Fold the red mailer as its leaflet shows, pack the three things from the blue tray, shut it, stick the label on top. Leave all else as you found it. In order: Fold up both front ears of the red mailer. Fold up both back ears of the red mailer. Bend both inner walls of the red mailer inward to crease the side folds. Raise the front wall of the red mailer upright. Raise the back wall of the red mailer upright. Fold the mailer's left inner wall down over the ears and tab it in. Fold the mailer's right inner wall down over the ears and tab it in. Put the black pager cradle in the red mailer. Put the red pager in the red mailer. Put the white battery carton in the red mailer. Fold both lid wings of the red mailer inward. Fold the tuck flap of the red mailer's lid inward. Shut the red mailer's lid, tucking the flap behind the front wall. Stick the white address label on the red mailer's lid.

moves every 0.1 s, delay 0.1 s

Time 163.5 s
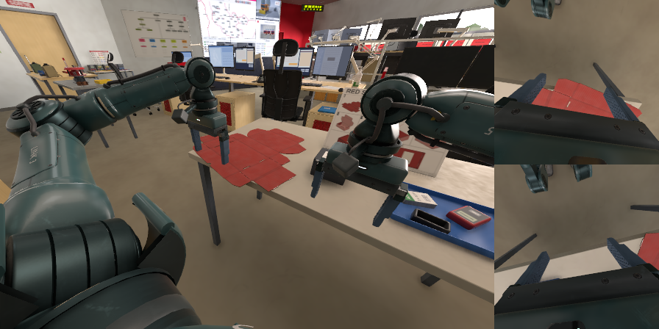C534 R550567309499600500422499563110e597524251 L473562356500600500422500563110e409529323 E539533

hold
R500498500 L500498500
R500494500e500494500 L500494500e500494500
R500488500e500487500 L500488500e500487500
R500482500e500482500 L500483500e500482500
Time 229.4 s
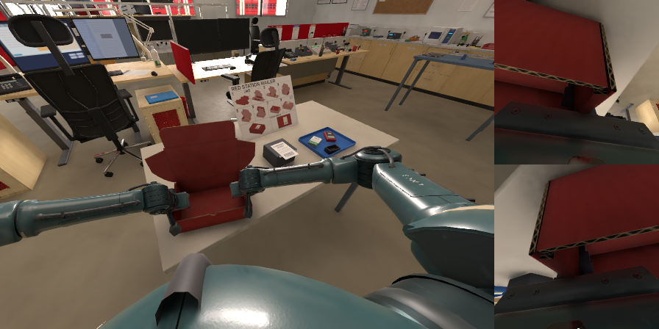C543 R496633351489587548403501477010e575567318 L436633336487588546403499474009e388555269 E484543

R502515501501501497503
hold
R502515501
hold
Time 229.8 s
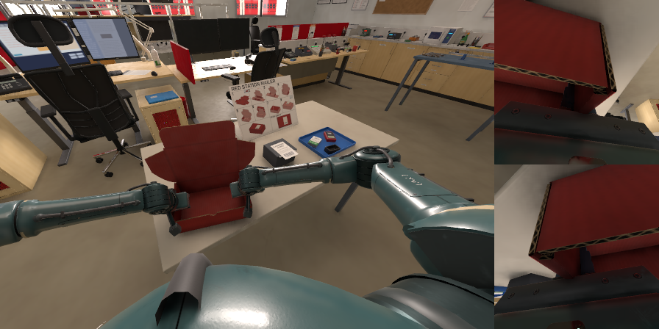C543 R497633351490587547403502476013e575567318 L436633336487588546403499474009e388555269 E484543

hold
hold
R501513502503501500540 L496502501503501500531
R500510501503500500540
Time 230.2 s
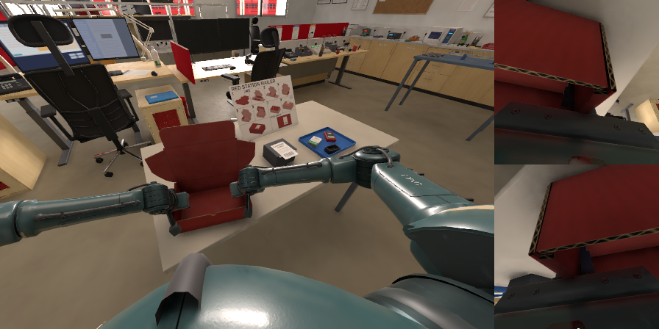C543 R497633351490588547403502477013e575567318 L436633336487588546403499474010e388555269 E484543

R500507501502500501540 L496503501
R500503500502500502540
R500497500502499502540e504497500 L497500500
R500480496501499501540e505488503 L498483496500500500500
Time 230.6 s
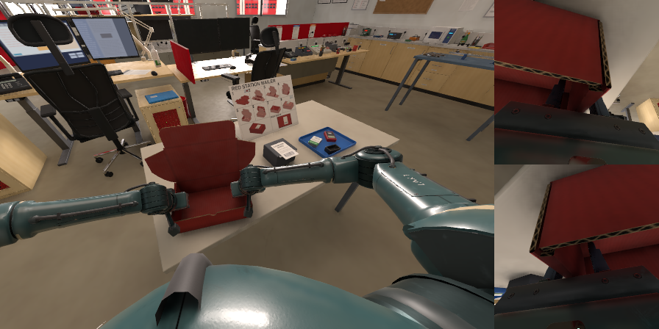C543 R497633350489588547403500476043e576567318 L435632335488587547403500475040e387554268 E484543

R502460492498500500540e506479505 L499463492498501499500
R504453490494500499500 L500453489494501498500
R508457493492500498500 L498457487490500498500
R520471499492500498500 L490467481489500498500
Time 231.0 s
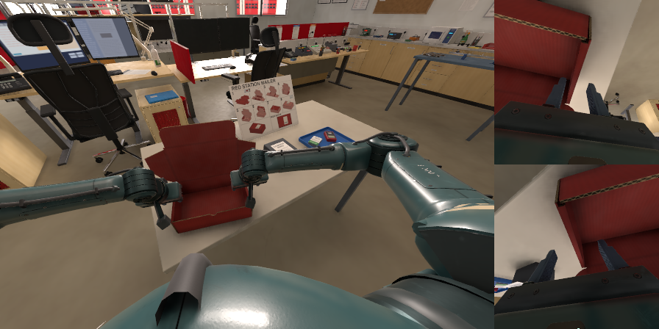C543 R499616347489590541403499476083e579559320 L435616331490590542403500475040e384546266 E484543

R533485504494499498500 L480477473490499498500e483482478
R543494507496499499500 L473484466491499498500
R548500509497499499500 L470488463492500498500
R550502510497499499500 L468490462492499498500
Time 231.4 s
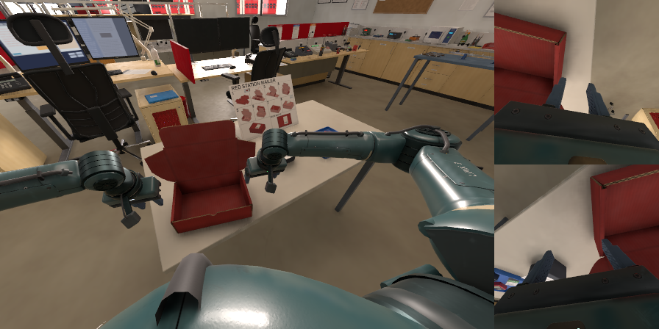C543 R514609349491594534403500474092e591553316 L426606318493596528403500475040e377538256 E484543

R550502510497499499500 L468491462491499498500
R550502510498499499500e532489475 L468491462491499498500
R549502510498499499500 L468491462492499498500
R550501511498499499500 L468490462492499498500
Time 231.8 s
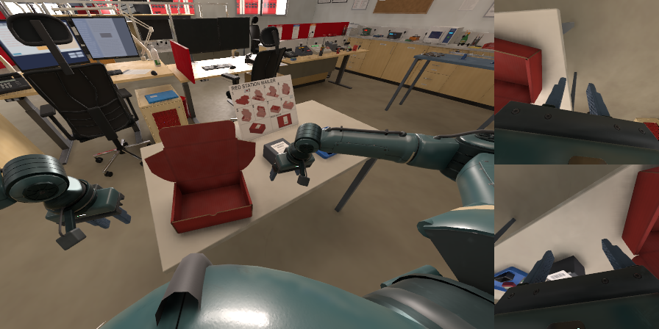C543 R537611353492595530404500472092e607549305 L412602301496599516404500473040e369537236 E484543

R550502510497499499500 L467490462491499498500
R550502510497499499500 L468490462491500499500
R550502510498499499500 L470490465492500499500
R550501510498499500500 L482494478495499499500
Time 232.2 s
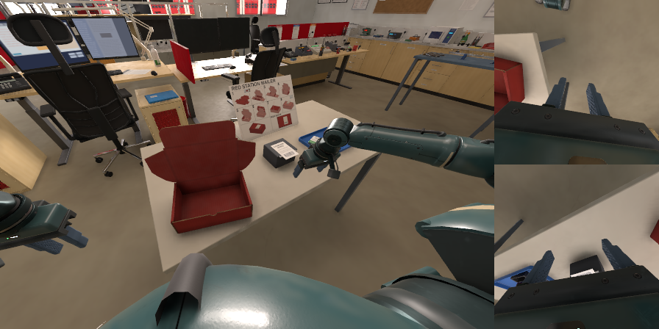C543 R559611358492596526404500471092e617546294 L398597284499600503404500473040e366537216 E484543

R550501510497499499500 L494499493
R550502511497499499500
R550502511498499499500
R550501510498499499500
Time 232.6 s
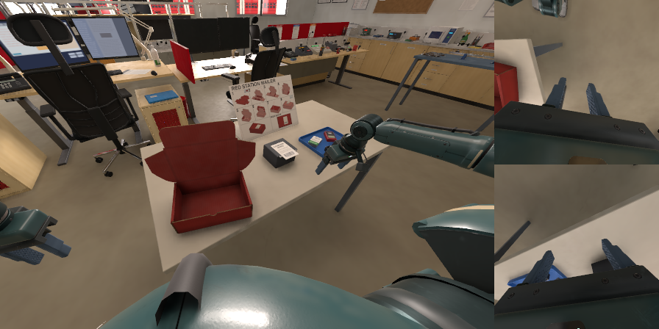C543 R578612362492597522405500469092e621544287 L395596280500600501404500472040e367538210 E484543

R546501509498499499500
R528501506
hold
R500500500
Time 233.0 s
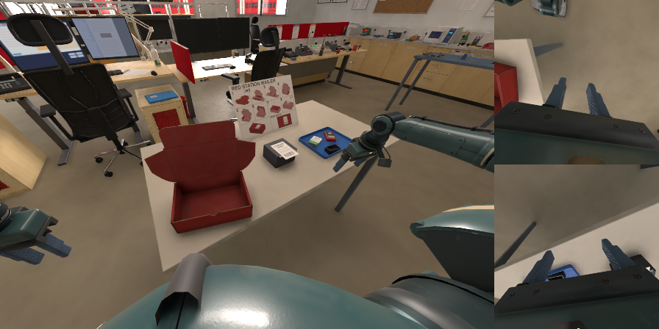C543 R597612366493598520405499468092e623544284 L395596280500600500404500472040e366538210 E484543

hold
L500500500
B501497501
B503493504
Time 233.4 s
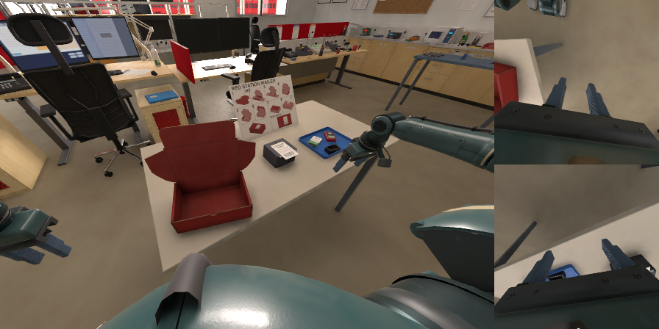C543 R597612366493598520405500468092e623544284 L395596280500600500404500472040e367538211 E484543

B505488506
B507483508
B509478511
B510474513
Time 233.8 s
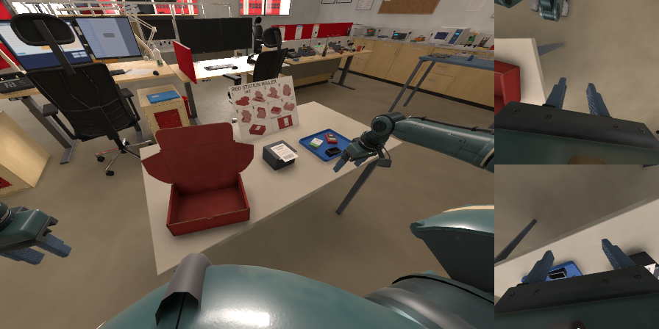C543 R597612366493598520405500468092e622544283 L395596280500600500404500472040e366538210 E484543

B511471514
B513469515
B514467517
B514466518
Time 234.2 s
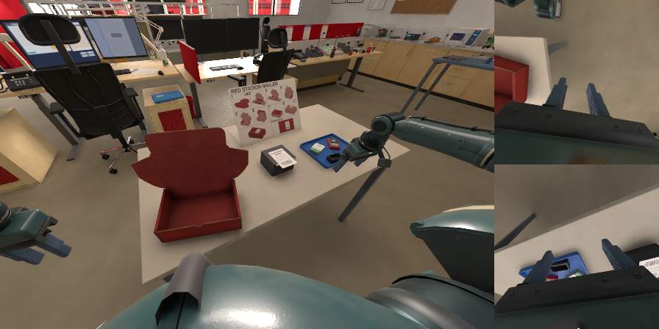C543 R597612366493598520405500468092e622544282 L395596280500600500404500472040e365538210 E484543

B514465518
B515464517
B515465517
B514467517
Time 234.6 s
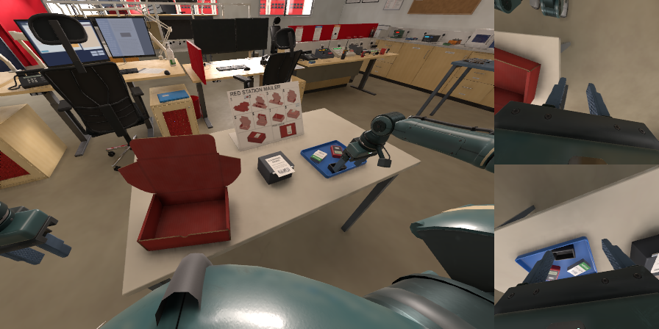C543 R597612366493598520405500468092e621544282 L395596280500600500404500472040e365538210 E484543

B512469516
B511472514
B510475512
B509479511
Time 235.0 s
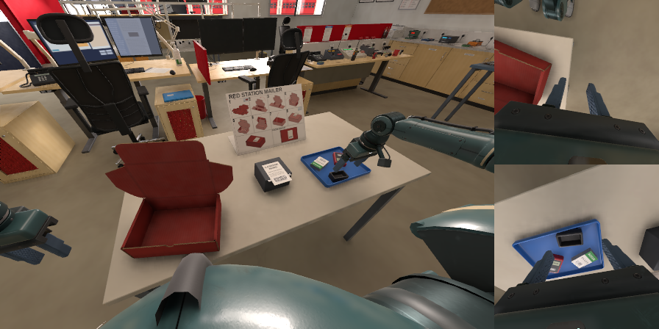C543 R597612366493598520405500468092e622544283 L395596280500600500404500472040e365538210 E484543

B507483509
B505488506
B503493503
hold
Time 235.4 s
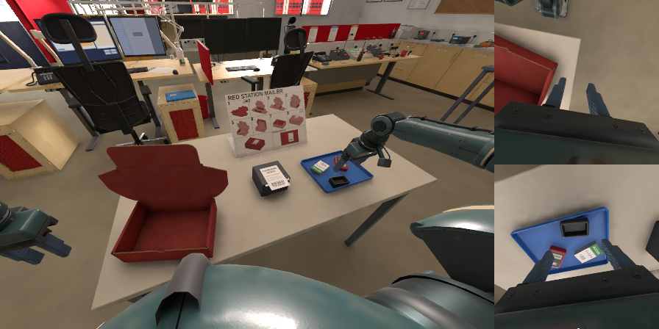C543 R597612366493598520405500468092e622544284 L395596280500600500404500472040e366538210 E484543

hold
hold
hold
R500501500
R501506500
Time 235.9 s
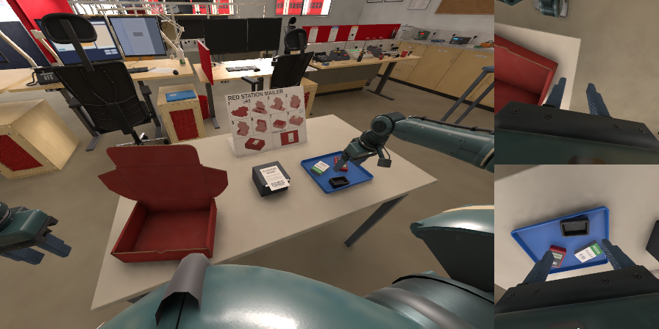C543 R597612366493598520405500468092e623544284 L395596280500600500404500472040e367538210 E484543

R502512499
R502512499
R501508500
R500504500
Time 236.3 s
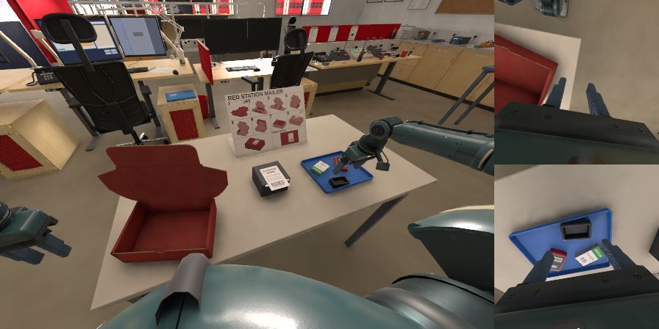C543 R597616366493598520405500468092e623544285 L395596280500600500404500472040e367538210 E484543

hold
hold
R499510499500507500500
R499521498500514500500
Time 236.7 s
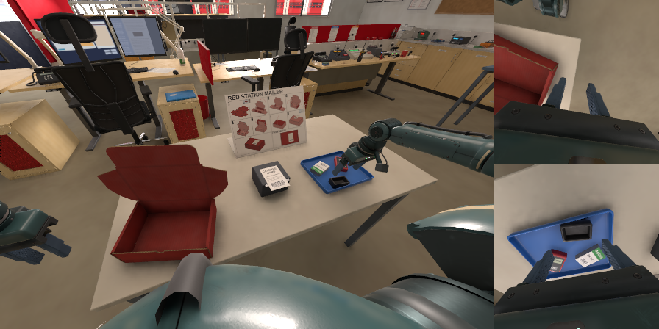C543 R597617366493598520405500468092e622545285 L395596280500600500404500472040e367538210 E484543

R499529498500512500500
R500531499500507499500
R500525499
R500518500
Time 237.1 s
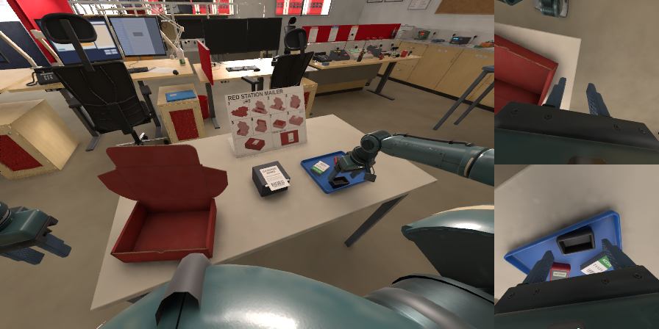C543 R597629365497598520401500484092e621548287 L395596280500600500404500472040e367538210 E484543

R500509500
hold
hold
R500500500500500500497
hold
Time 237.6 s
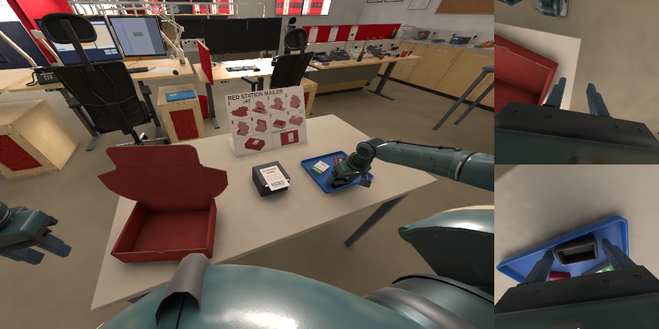C543 R597634365497598520401500484092e620549288 L395596280500600500404500472040e367538210 E484543

R500500500500500500497
R500500500500500500497
R500500500500500500497
R500500500500500500497
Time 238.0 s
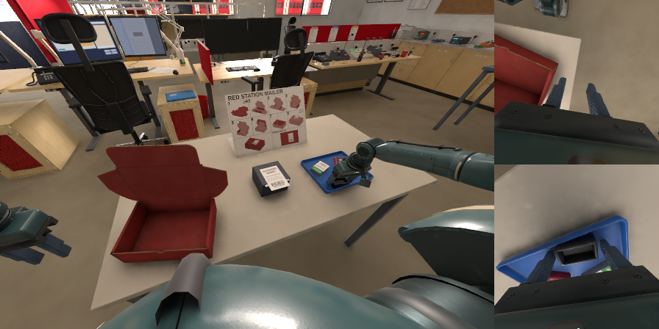C543 R597634365497598520401500484086e620549288 L395596280500600500404500472040e367538210 E484543

R500500500500500500497
R500500500500500500497
R500500500500500500497
R500500500500500500497
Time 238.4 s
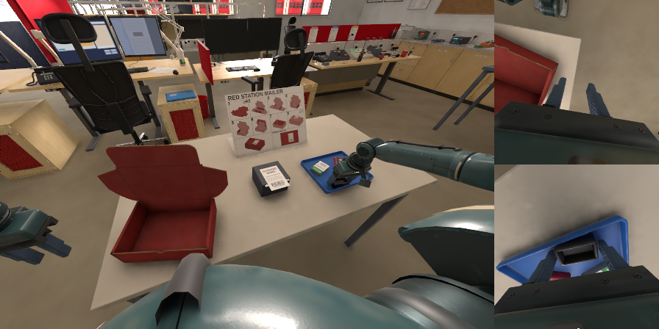C543 R597634365497598520401500484080e620549288 L395596280500600500404500472040e367538210 E484543

R500500500500500500497
R500500500500500500497
R500500500500500500497
R500500500500500500497
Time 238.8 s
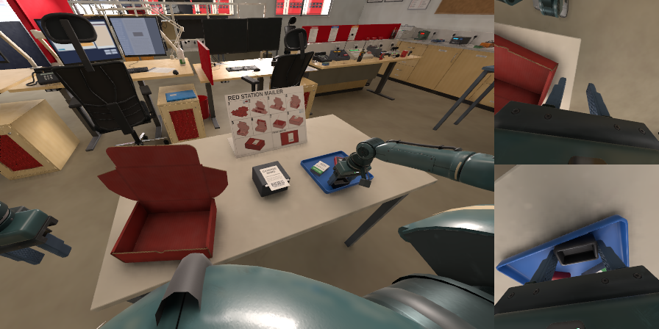C543 R597634365497598520401500484074e620549288 L395596280500600500404500472040e367538210 E484543

R500500500500500500497
R500500500500500500497
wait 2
R500497500
R500485500
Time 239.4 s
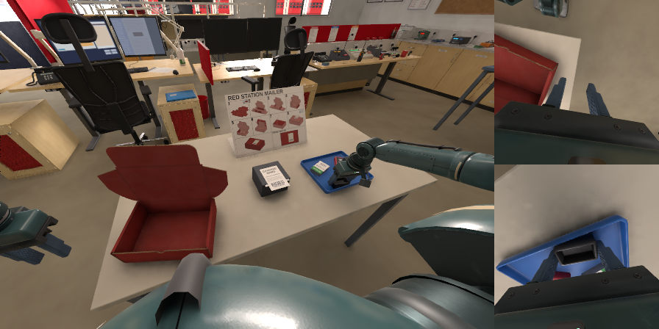C543 R597634365497598520401500484070e620549288 L395596280500600500404500472040e367538210 E484543

R500471500
R498466499
R496468498
R491472494
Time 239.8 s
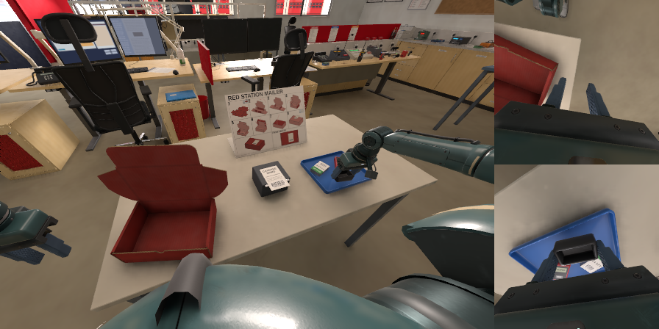C543 R596621365497598521401501484070e622546286 L395596280500600500404500472040e367538211 E484543

R484476489500501501500
R473482481
R464487475
R458491472500501500500
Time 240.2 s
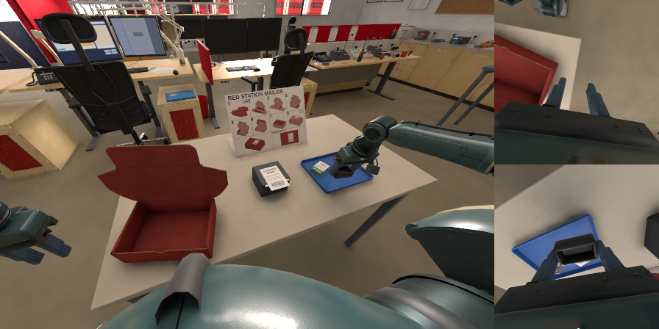C543 R587612358497598521401500485070e624543282 L395596280500600500404500472040e367538210 E484543

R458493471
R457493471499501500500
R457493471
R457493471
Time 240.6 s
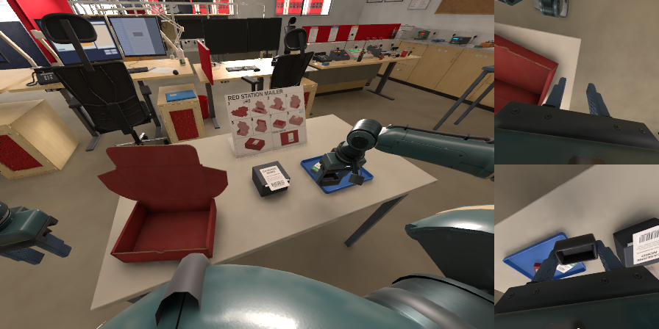C543 R568608345498598521401500487070e624543282 L395596280500600500404500472040e367538210 E484543

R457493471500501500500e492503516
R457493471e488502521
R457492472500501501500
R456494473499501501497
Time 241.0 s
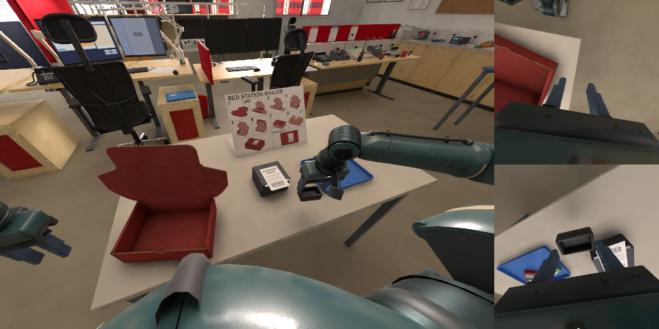C543 R549605332498598521401501488068e620545289 L395596280500600500404500472040e367538210 E484543

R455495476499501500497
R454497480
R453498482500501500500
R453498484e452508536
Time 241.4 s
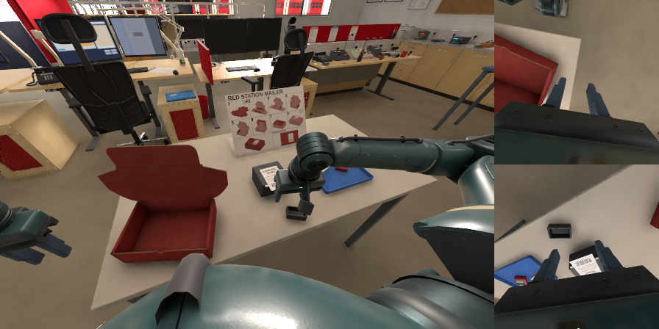C543 R529603322498598521401500489065e608550304 L395596280500600500404500472040e367538210 E484543

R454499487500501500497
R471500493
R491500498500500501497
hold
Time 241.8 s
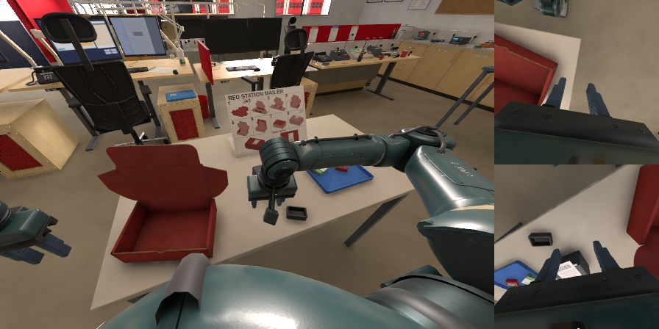C543 R514602317499598521400501491059e589553316 L395596280500600500404500472040e367538210 E484543

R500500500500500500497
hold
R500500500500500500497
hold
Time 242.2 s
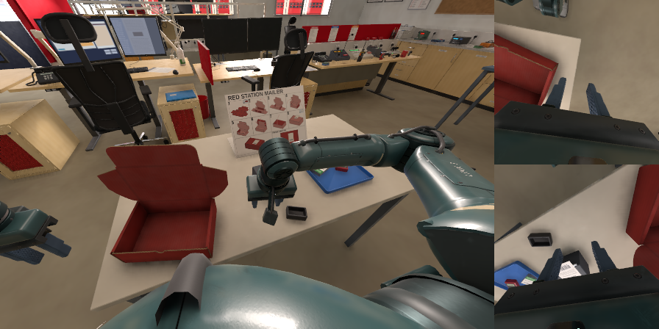C543 R513602317498598521400500491053e589553316 L395596280500600500404500472040e367538210 E484543

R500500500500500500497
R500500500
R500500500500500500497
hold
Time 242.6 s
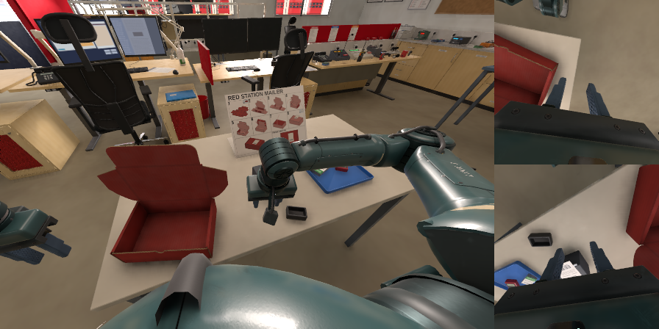C543 R514602317498598521400500491047e589553316 L395596280500600500404500472040e367538210 E484543

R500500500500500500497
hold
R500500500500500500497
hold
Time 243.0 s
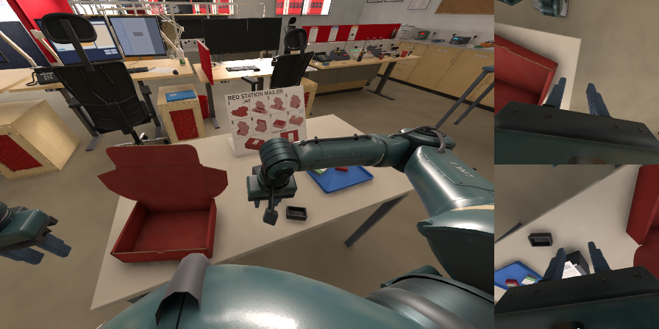C543 R513602317498598521400500491041e589553316 L395596280500600500404500472040e367538210 E484543

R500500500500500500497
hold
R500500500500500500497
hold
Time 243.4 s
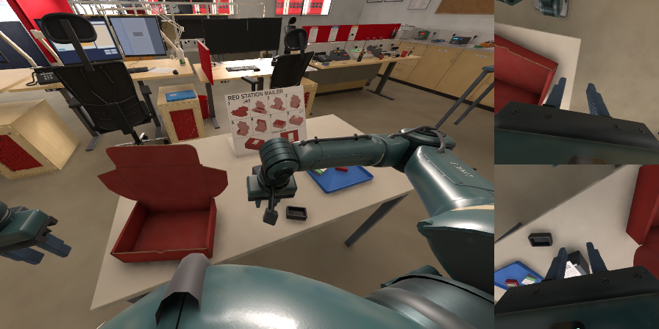C543 R513602317498598521400500491035e589553316 L395596280500600500404500472040e367538210 E484543

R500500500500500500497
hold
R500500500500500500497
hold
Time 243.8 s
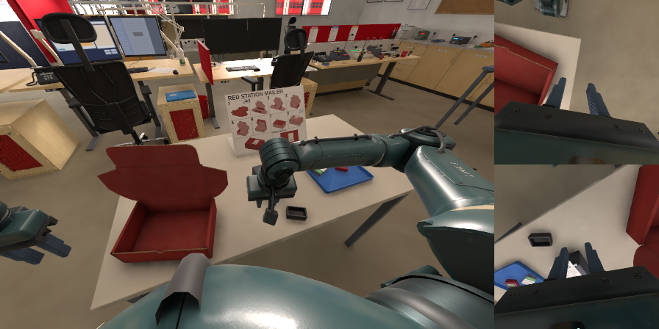C543 R513602317498598521400500491029e589553316 L395596280500600500404500472040e367538210 E484543

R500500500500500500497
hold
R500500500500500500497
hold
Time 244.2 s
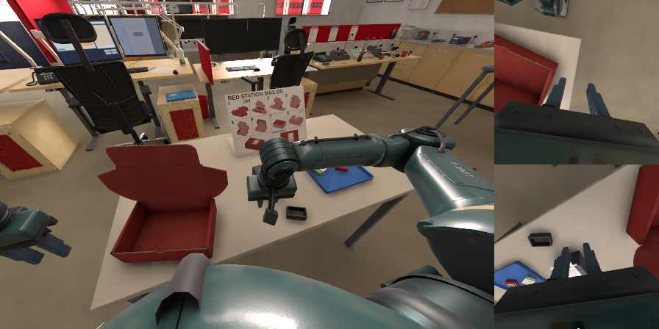C543 R513602317498598521400500491023e589553316 L395596280500600500404500472040e367538210 E484543

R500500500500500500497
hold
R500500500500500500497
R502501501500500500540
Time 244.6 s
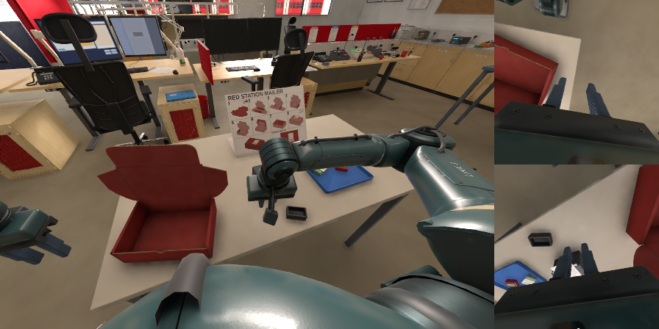C543 R513602317498598521400500491017e589553316 L395596280500600500404500472040e367538210 E484543

R519507507500504500540
R538513513500508500540
R547516515500510500540
R547517515500510500540
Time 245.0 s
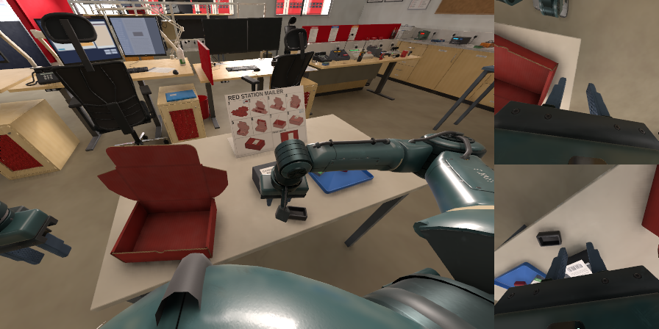C543 R525606321500598521400500499042e597553311 L395596280500600500404500472040e367538210 E484543

R544519515500510500540
R540521514500509500537
R525519508500505500500
R508515503
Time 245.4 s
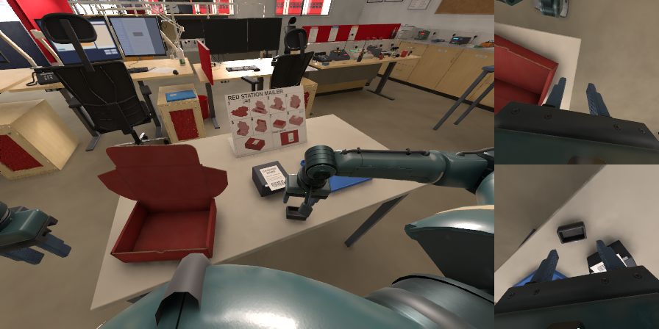C543 R543615327503598520401500513078e613551298 L395596280500600500404500472040e366538210 E484543

R500508500
hold
hold
R500500500
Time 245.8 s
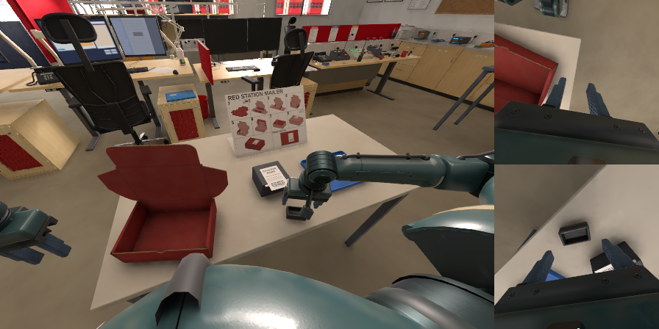C543 R543618327503598521401500513092e614552296 L395596280500600500404500472040e367538210 E484543

R500502500
R501515500500499500500
R501529499500498500500e498506501
R501532499
R500529500
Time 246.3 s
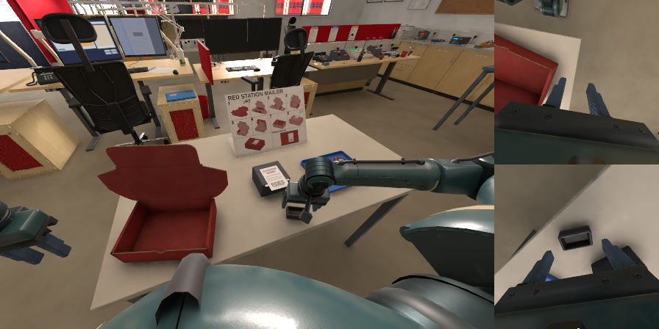C543 R544625327502598520401500511092e613554296 L395596280500600500404500472040e367538210 E484543

R500521500
R501512499
R500505500
hold
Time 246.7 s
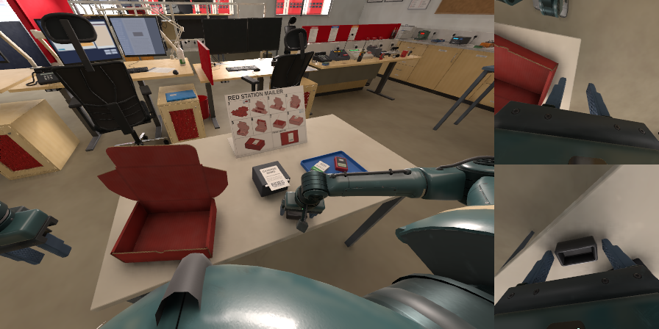C543 R544634327502598521401500511092e612557297 L395596280500600500404500472040e367538210 E484543

hold
hold
R500499500500500500496
hold
R500500500500500500496
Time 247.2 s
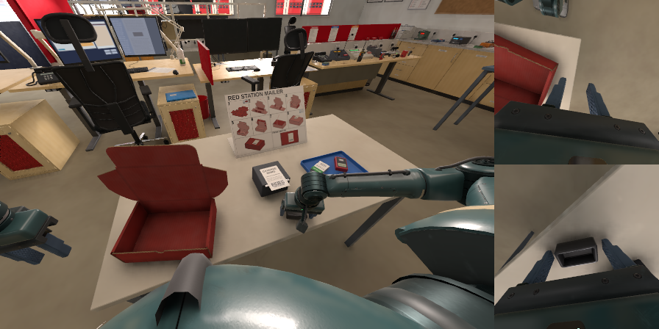C543 R544635327502598521401500511088e612557297 L395596280500600500404500472040e367538210 E484543

hold
R500500500500500500496
hold
R500500500500500500496
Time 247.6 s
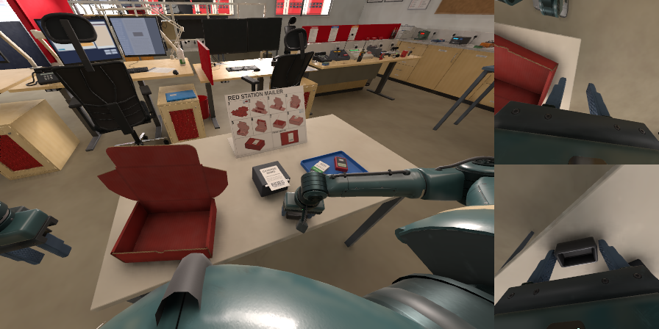C543 R544634327502598521401500511080e612557297 L395596280500600500404500472040e367538210 E484543

hold
R500500500500500500496
hold
R500500500500500500496
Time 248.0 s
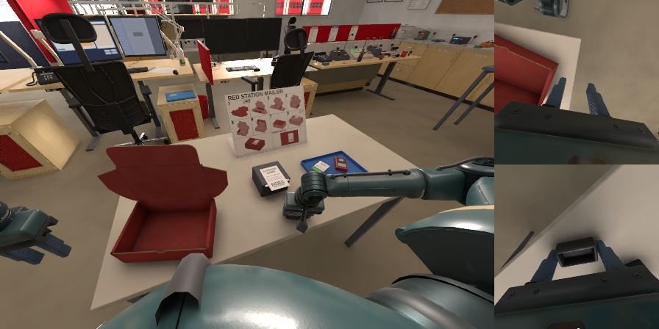C543 R544634327502598521401500511072e612557297 L395596280500600500404500472040e367538210 E484543

hold
R500500500500500500496
hold
R500493500
R500478500
